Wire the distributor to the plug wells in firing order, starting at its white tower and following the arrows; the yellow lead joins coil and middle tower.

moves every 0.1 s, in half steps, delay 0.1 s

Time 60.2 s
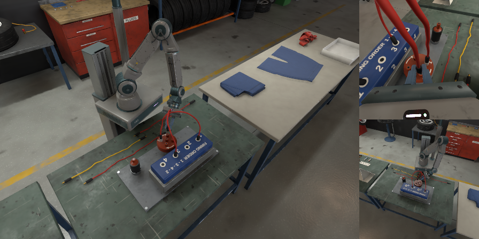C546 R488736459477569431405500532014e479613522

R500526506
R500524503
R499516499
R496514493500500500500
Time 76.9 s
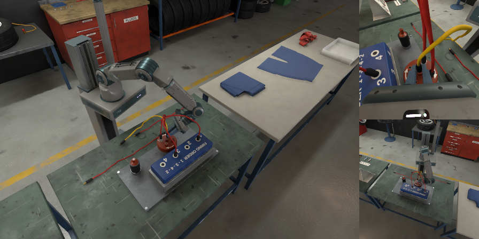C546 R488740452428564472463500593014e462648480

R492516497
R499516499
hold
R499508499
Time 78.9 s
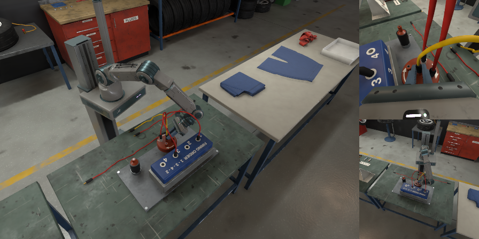C546 R487745452428563472464500593014e463651479

R499502501
R499498501501500499500
hold
R497496500
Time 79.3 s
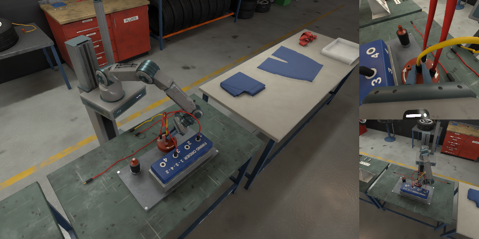C546 R487745452428564471463500593014e463650479

hold
hold
hold
R499498501500500500510
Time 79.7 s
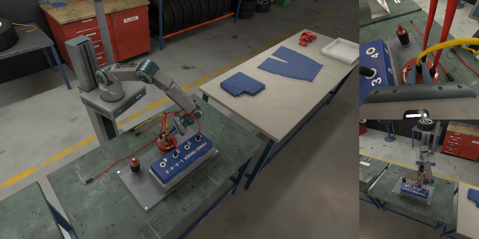C546 R487745452429564472463500593014e463650479

hold
R500498500
hold
R507496502
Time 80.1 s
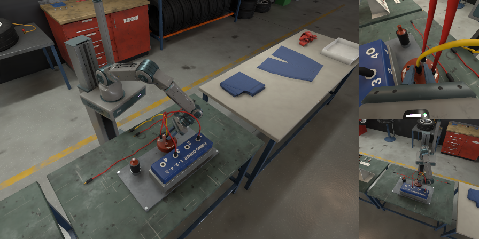C546 R487744452429564472463500593024e463650479

R517488507
R530476513
R544464517
R545468535504498502500
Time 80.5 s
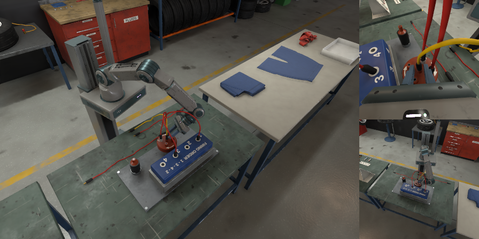C546 R492741454429564472463500593024e464650482

R531486561511492503500
R513508574520484504508
R495522566527480506500
R486530556529478506500
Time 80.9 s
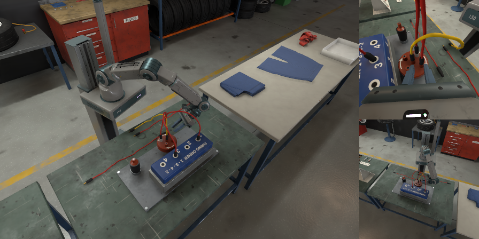C546 R497739466429565473456490589032e466650485

R480532550529476506500
R479530548531476504500
R478530547531476504500
R476530545531476504500
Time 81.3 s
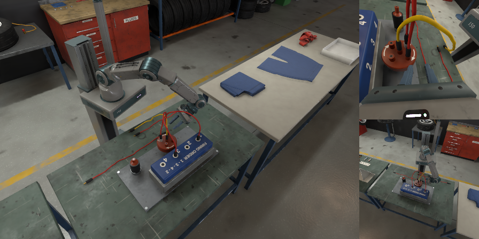C546 R493746476431568475442470576032e465649484

R478530547529474506500
R478528547531474504500
R474528545531474504500
R472528544530474503500
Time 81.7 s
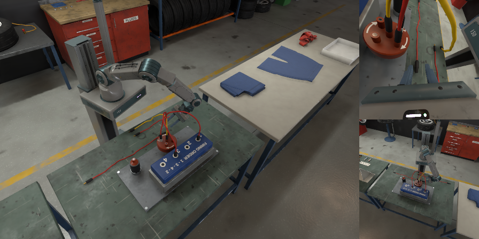C546 R488752486433571477431453555032e465650482

R472528547528474504500
R472526547528474504500
R471524545530474503500
R469522544528474502500
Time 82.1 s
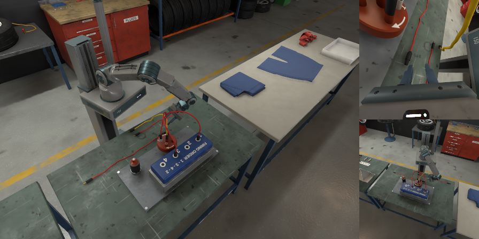C546 R482757496435573479424442530032e464651480

R468518545527472503500
R466514549527472503500
R464506546528472502500
R462496542528472502500
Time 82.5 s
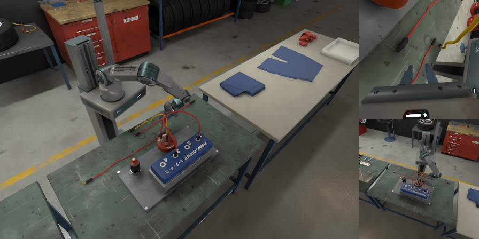C546 R475761505438576481422437502032e463652478

R461484538527472503500
R463472533527472503500
R465462524527472503500
R468454512525470501500
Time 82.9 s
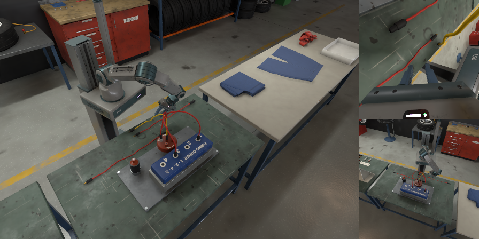C546 R467757513441579484426439474032e458647475

R471450504525470501500
R476446497525470501500
R478446490525470501500
R478448485525470501500
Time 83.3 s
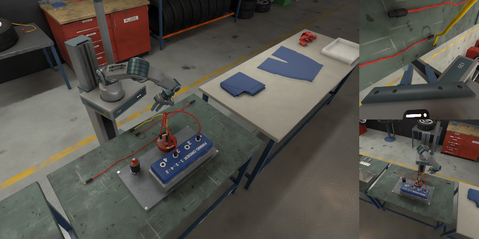C546 R461746513444581486435446447032e448640471

R480450481524470503500
R480452475523470501500
R480456469523468501500
R479462462523468501500
